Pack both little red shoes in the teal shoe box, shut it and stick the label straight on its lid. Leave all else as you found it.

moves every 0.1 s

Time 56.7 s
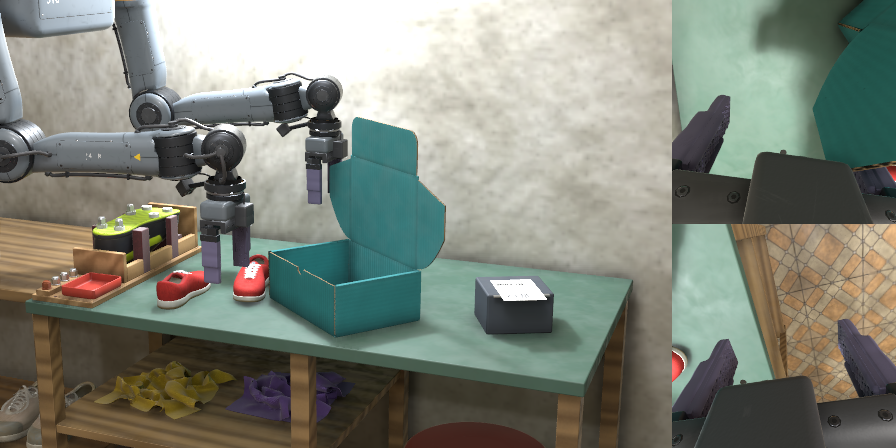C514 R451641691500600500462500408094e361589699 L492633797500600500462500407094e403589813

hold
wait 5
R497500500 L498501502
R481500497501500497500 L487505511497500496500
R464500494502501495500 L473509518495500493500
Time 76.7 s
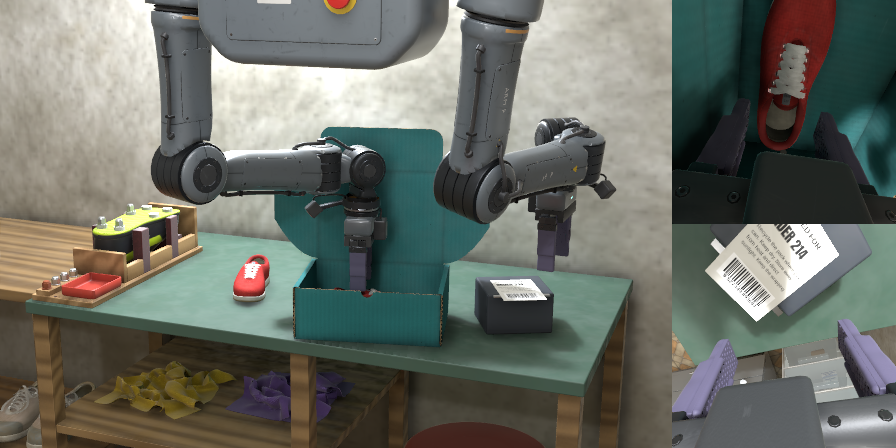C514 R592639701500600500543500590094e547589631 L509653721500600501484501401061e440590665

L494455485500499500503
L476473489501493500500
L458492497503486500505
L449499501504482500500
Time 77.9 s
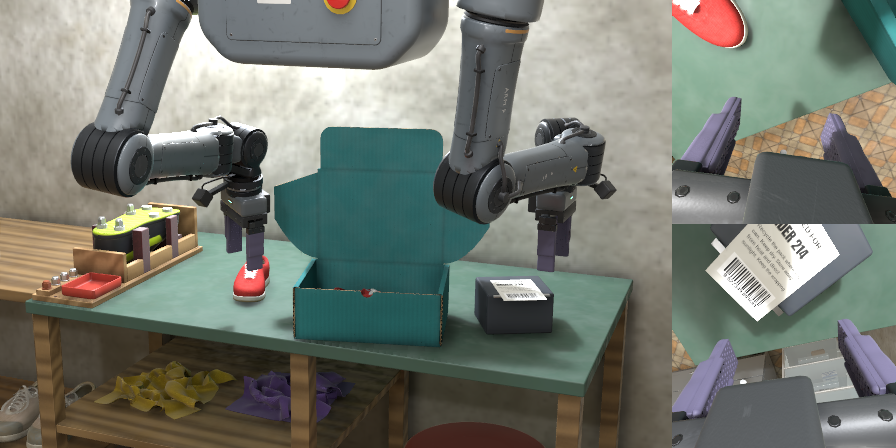C514 R592639701500600500543500590094e547589631 L454643719497599515553514416075e417579631

L466501511504482500505
L471501515504482500500
L476501517503482499500
L483501522503483498500
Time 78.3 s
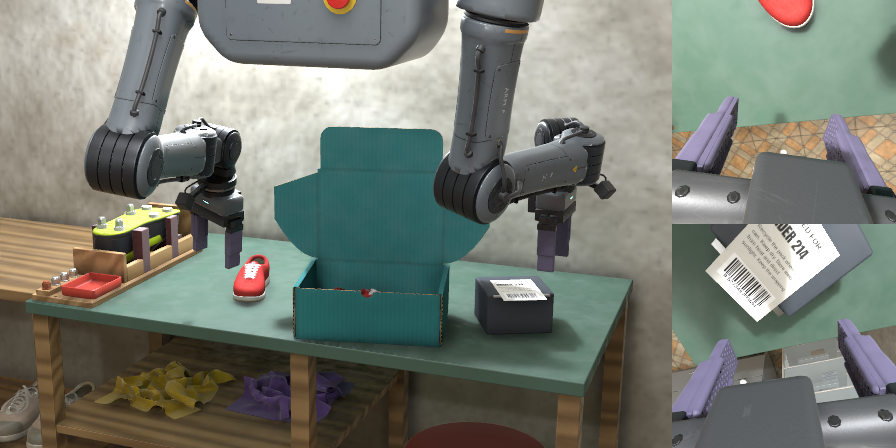C514 R592639701500600500543500590094e547589631 L441644726494598519574517435080e422579628

L490502525502484496500
L496502529502485495500
L505503533501485494500
L513503540501484494500
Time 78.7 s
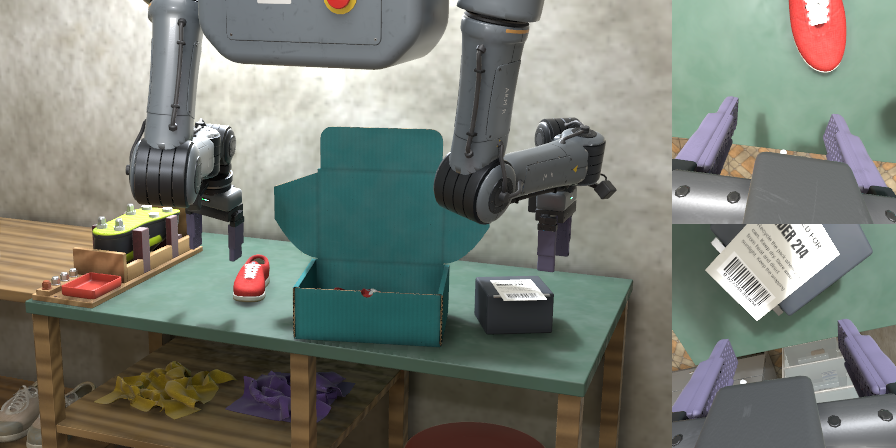C514 R592639701500600500543500590094e547589631 L441645740498598520589511455080e435585637

L520503545502484495500
L523503547502485495500
L524503547501485494500
L525503547501485494500
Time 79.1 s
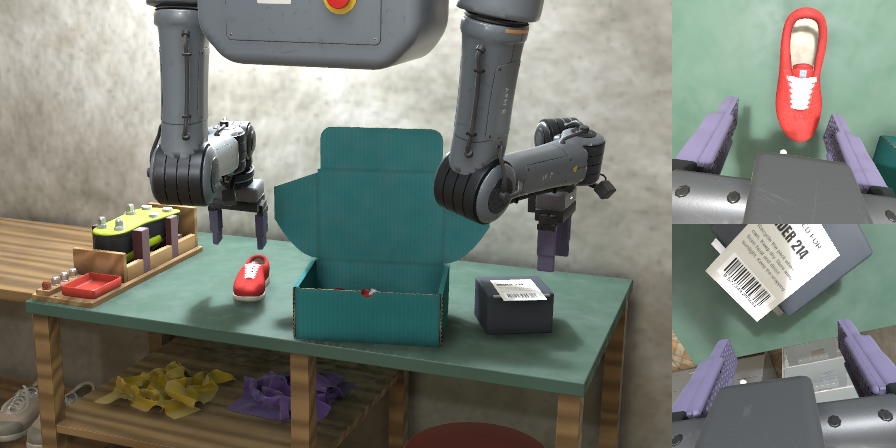C514 R592639701500600500543500590094e547589631 L452647761501598522598503478080e439590657

L524502543502486495500
L514501526501491497500
L504500508
hold
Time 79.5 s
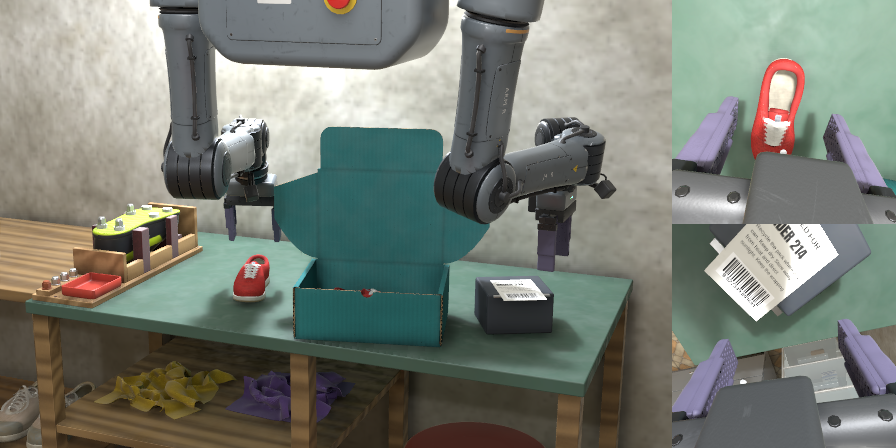C514 R592639701500600500543500590094e547589631 L457647771503597523599500489080e442590669

hold
L500515499501500500500
L501529498
L501531497
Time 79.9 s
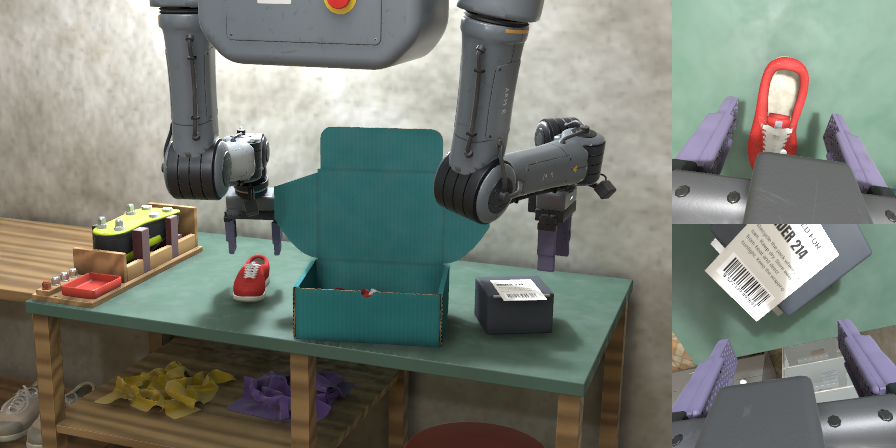C514 R592639701500600500543500590094e547589631 L457655770502597523599500489080e443590668

L500526500
L500524501
L500522500
L500514499
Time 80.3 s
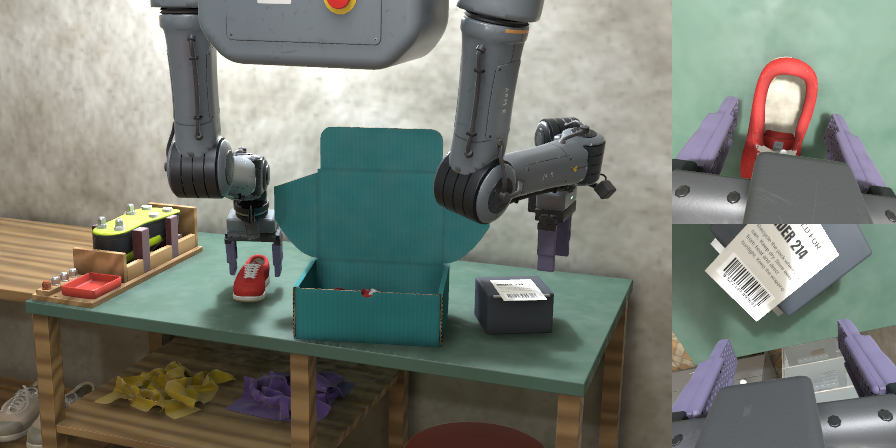C514 R592639701500600500543500590094e547589631 L457665770502597523599500489080e444590670

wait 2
L500500500500500500460
L500500500500500500460
L500500500500500500460
hold
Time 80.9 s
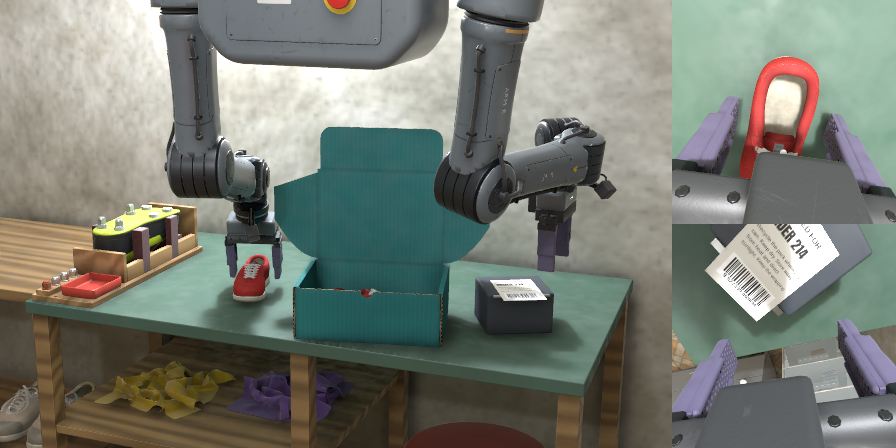C514 R592639701500600500543500590094e547589631 L457666770502597523599500489080e444590670

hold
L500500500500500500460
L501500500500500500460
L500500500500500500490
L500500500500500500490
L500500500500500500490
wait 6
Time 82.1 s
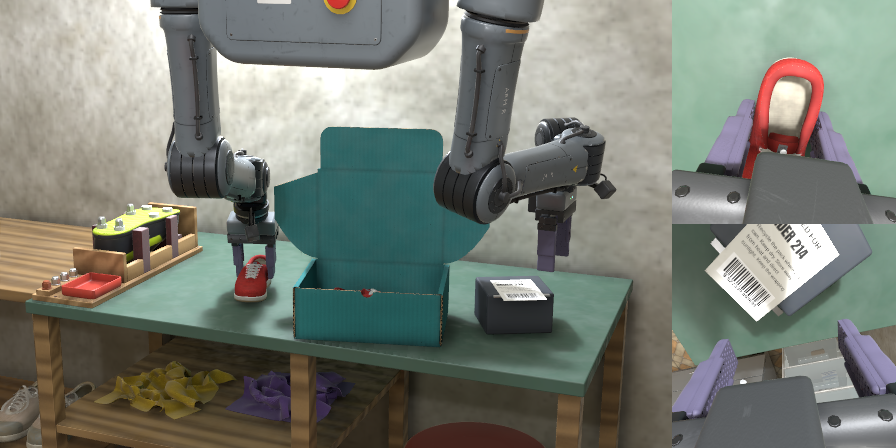C514 R592639701500600500543500590094e547589631 L457666770502597523599500489053e444590670

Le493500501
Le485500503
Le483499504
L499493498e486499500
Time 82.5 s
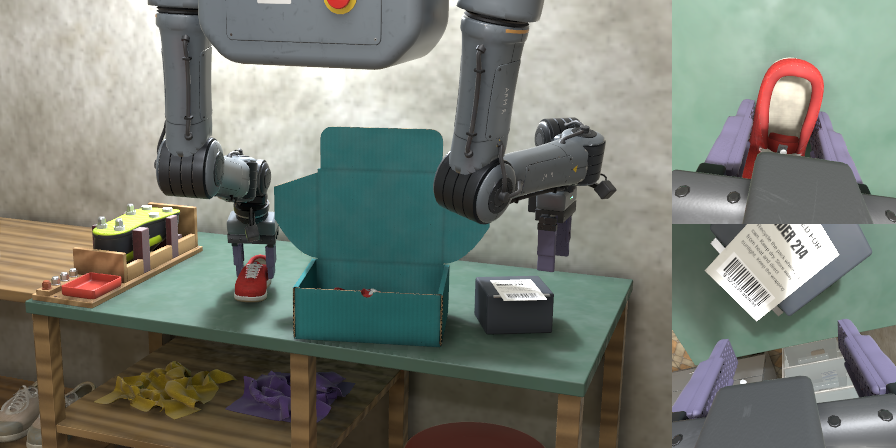C514 R592639701500600500543500590094e547589631 L457666770502597524599500489053e438590671

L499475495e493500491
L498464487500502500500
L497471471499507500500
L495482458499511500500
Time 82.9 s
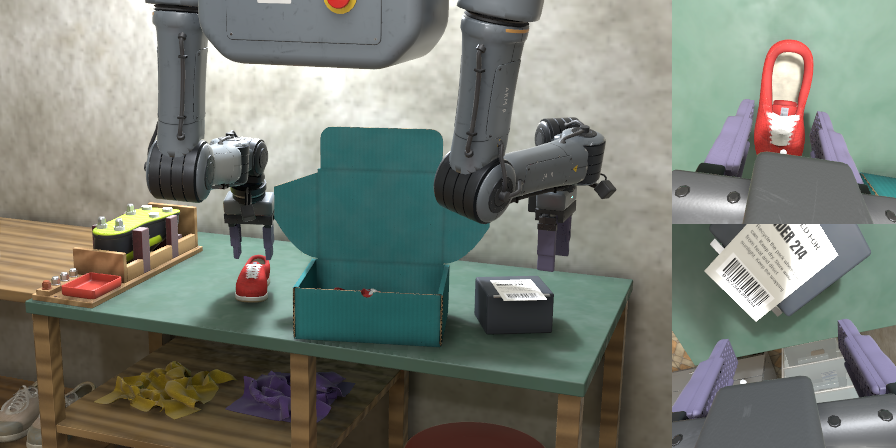C514 R592639701500600500543500590094e547588631 L456654763503597523599500484053e436590662

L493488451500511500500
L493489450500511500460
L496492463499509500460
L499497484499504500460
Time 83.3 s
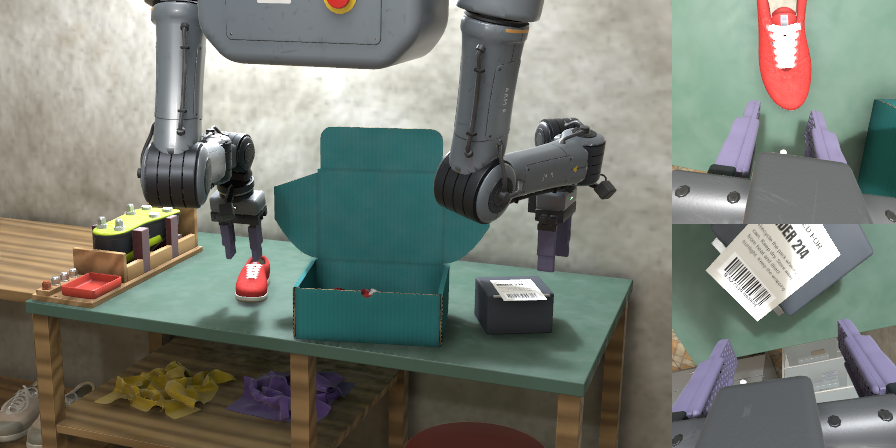C514 R592639701500600500543500590094e547588631 L454649743507597522595500469043e438587643

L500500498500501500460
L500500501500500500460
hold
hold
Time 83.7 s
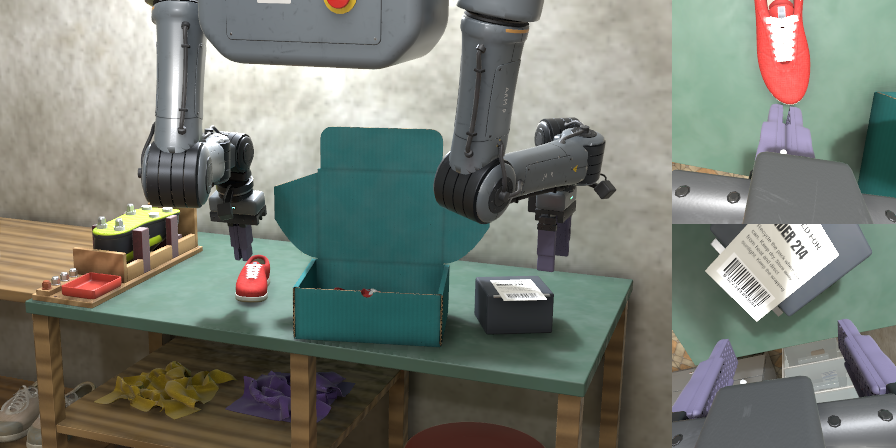C514 R592639701500600500543500590094e547588631 L454649743507597522595500468000e438587642

L493495520498498501540
L488491540495496501540
L495492546492493501540
L506497539491489502540
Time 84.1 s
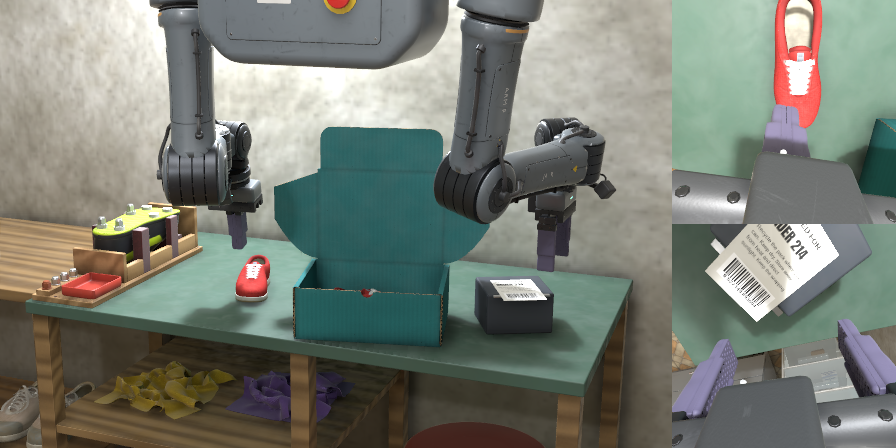C514 R592639702500600500543500590094e547588631 L451646757505599515597499474006e443590658

L514502533490487503540
L519505528490487502540
L513502518494491501540
L504500505498497501532
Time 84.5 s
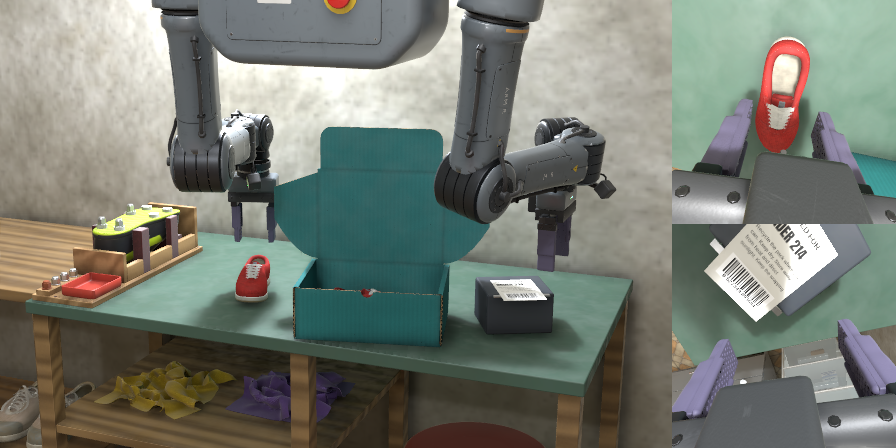C514 R592639702500600500543500590094e547588631 L458647769501600503600500492064e443589678

hold
hold
L501515500500499499500
L501529499
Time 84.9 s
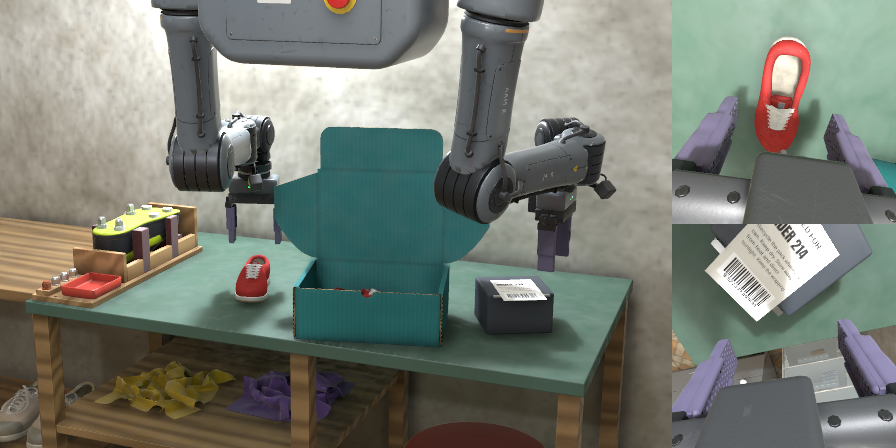C514 R592639701500600500543500590094e547588631 L457648768500600503600500492081e443589678

L500530498
L500526499
L500525500
L500522500
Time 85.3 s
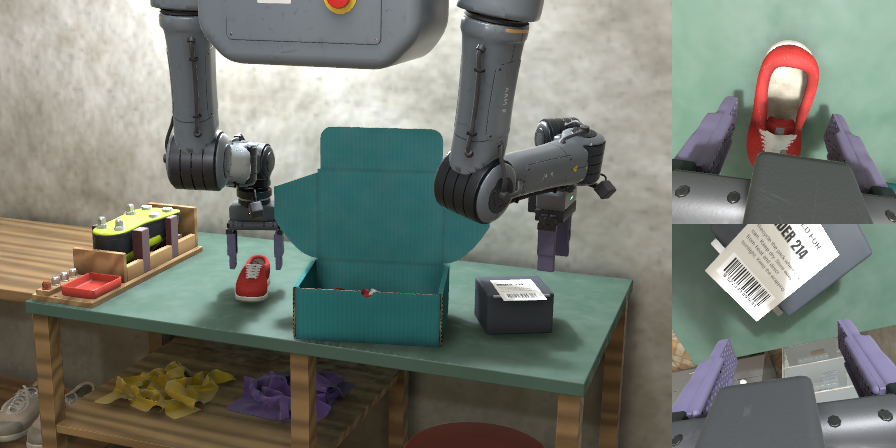C514 R592639701500600500543500590094e547588631 L457663768501600502600500493081e442589680

L500513500
hold
hold
L500500500501500500460
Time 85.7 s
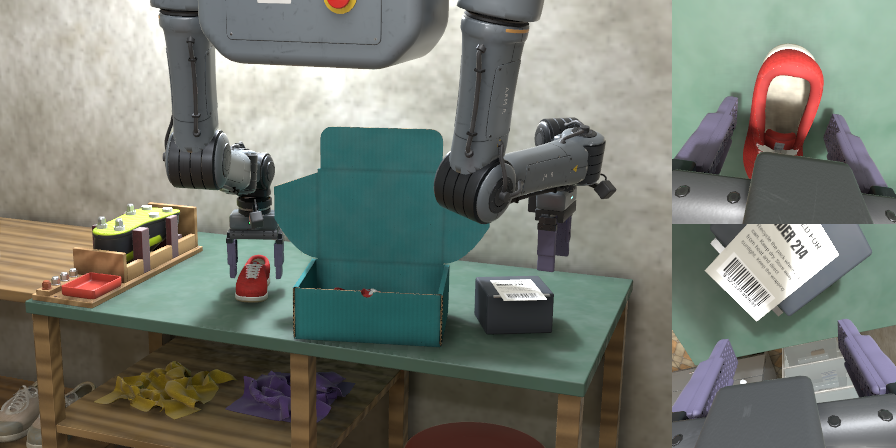C514 R592639701500600500543500590094e547588631 L457666768501600502600500493081e441589681

L500500500500500500460
L500500500500500500460
L500500500
L500500499500500500460
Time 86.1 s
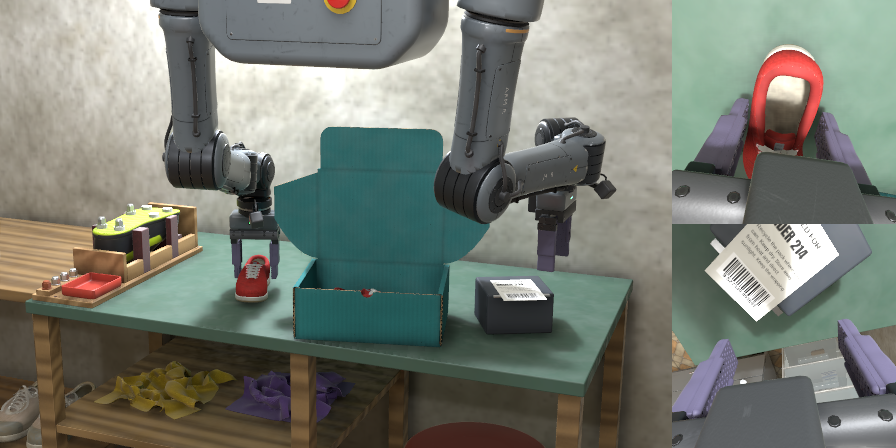C514 R592639701500600500543500590094e547588631 L457666768501600503600500493063e441589680

L500500500500500500460
L500500500500500500490
L500500500500500500490
L500500500500500500490
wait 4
L499480496
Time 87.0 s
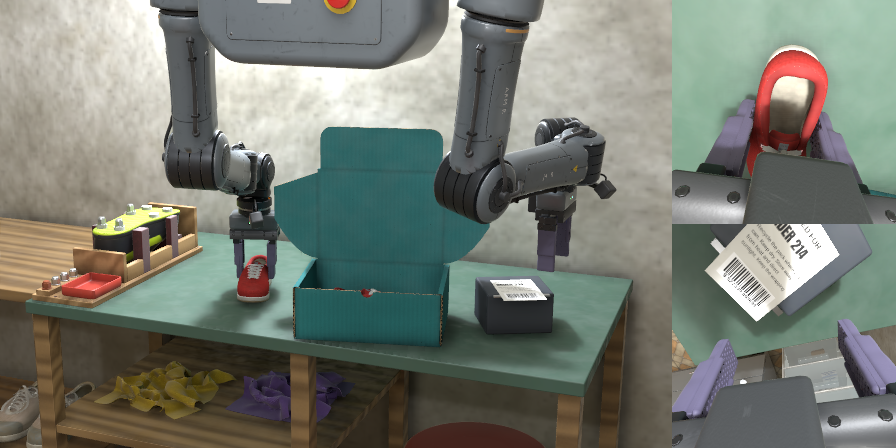C514 R592639701500600500543500590094e547588631 L457665767500600502600500493053e441589680

L496462490500502500500
L491464477500507500500
L487474464499513500500
L484480456499515500500
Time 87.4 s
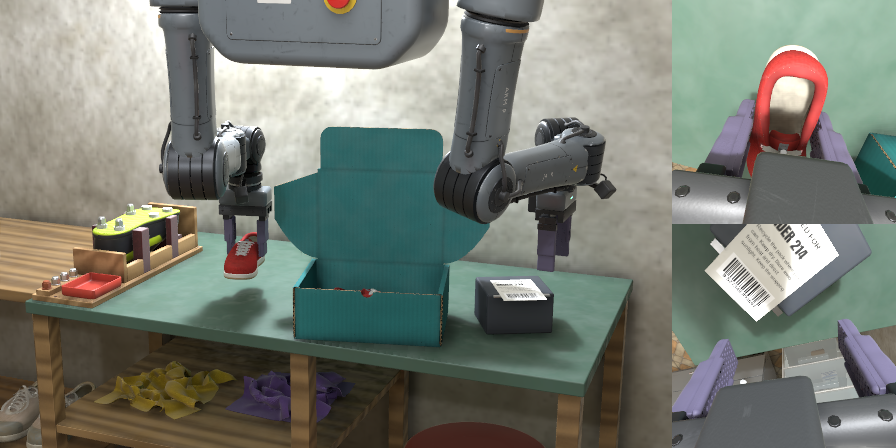C514 R592639701500600500543500590094e547588631 L453651756501600503598500479053e442590668

L484483454499516501500
L490486457500516501500
L498488462500516500500
L508489467499516500500
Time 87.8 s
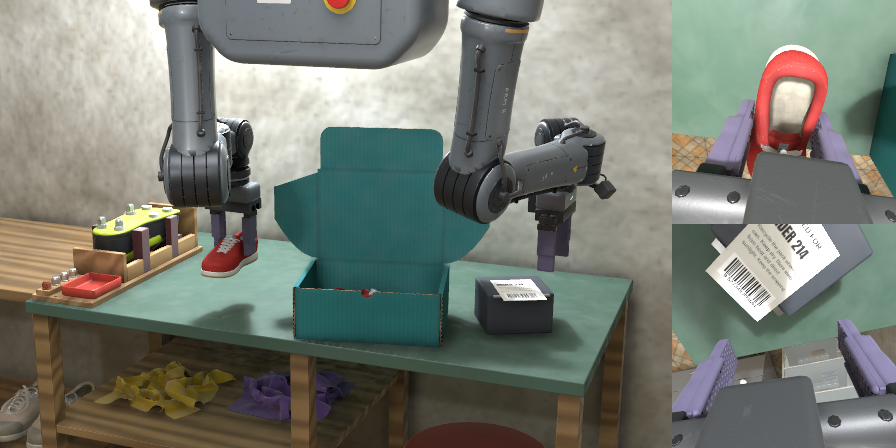C514 R592639701500600500543500590094e547588631 L450644738501600503590500456053e445588649

L515491472499516500500
L520492475499518500500
L524493477500518500500
L528494479500518500500
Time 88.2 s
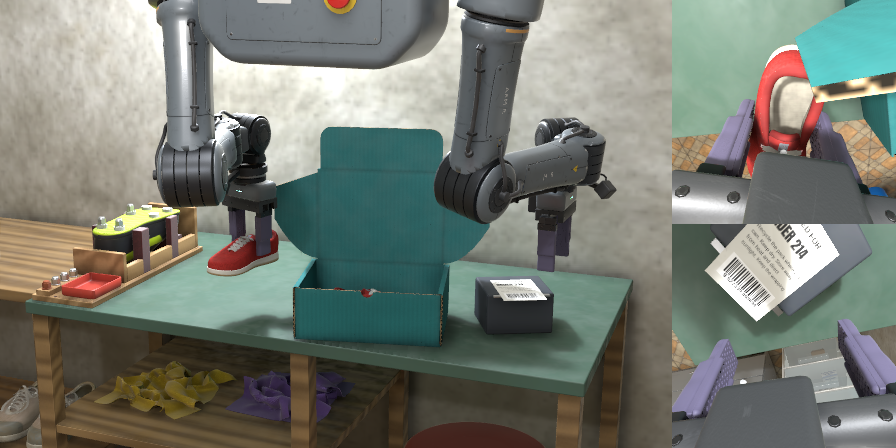C514 R592639701500600500543500590094e547588631 L460641726501600502574501433053e444586639

L531495481500519500500
L534495482499519500500
L536496483499518499500
L538497485500518499500
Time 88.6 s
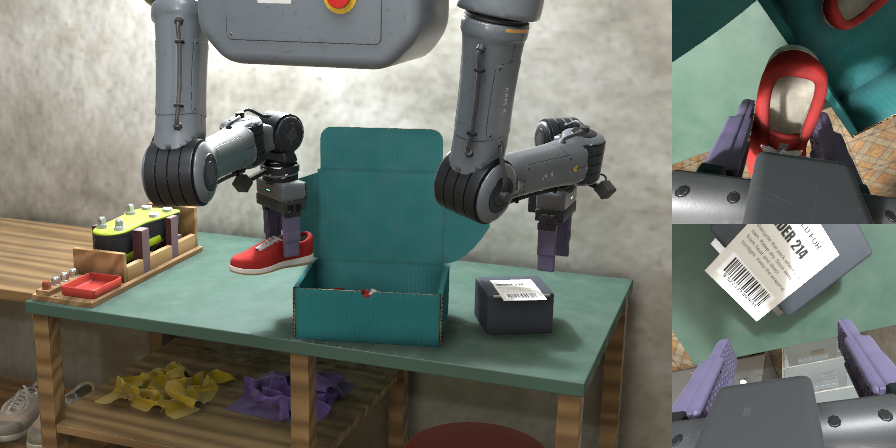C514 R592639701500600500543500590094e547588631 L473639719502600501555500417053e440585637

L540497486500519500500
L540497487500519500500e504504512
L541497487499518500500e509504512
L542497487499518499500e509504514
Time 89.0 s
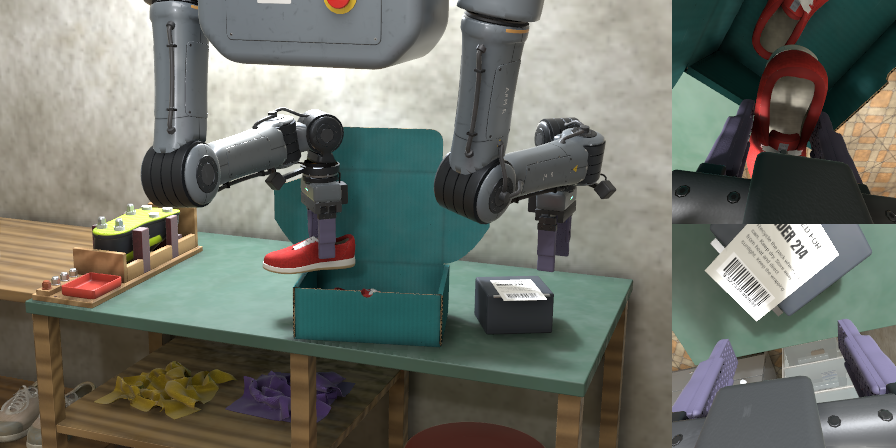C514 R592639701500600500543500590094e547589631 L494638712502600501525500403053e440587642

L541497487500519500500e510504515
L541497486500518500500
L541497487499518500500
L541496487499519499500
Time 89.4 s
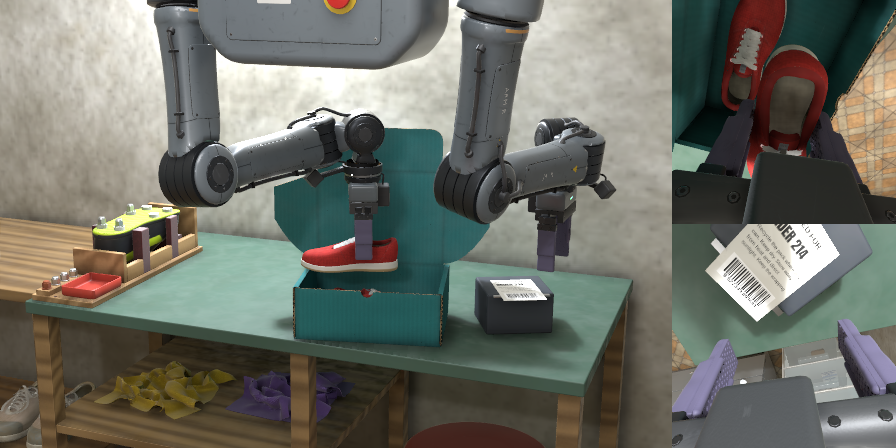C514 R592639701500600500543500590094e547589631 L512637706502600500496500400053e445589649

L538497487500517499500
L523498492500510500500
L507499498
hold
